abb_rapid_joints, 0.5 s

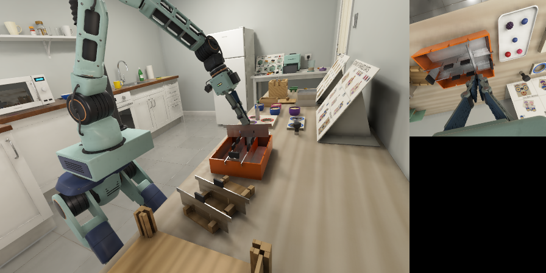R joints -9 21 40 115 -50 40 77, 458 296 137, 43 3 -90, -9 100 -1, 5. Torso joints 267. Base. Camera 715 -364 366, -52 77 -37, 85 51 -13
MoveAbsJ [-8.7,20.9,40.3,114.8,-50.5,39.7,77.0], vmax, fine, tool0;
g_MoveTo 4.7;
Set_torso [266.6];
Set_base [0.0,0.0,0.0];

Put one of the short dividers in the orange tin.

MoveAbsJ [-10.5,23.6,38.7,116.7,-56.5,37.5,83.3], vmax, fine, tool0;
g_MoveTo 0.0;
Set_base [0.1,-0.1,0.0];
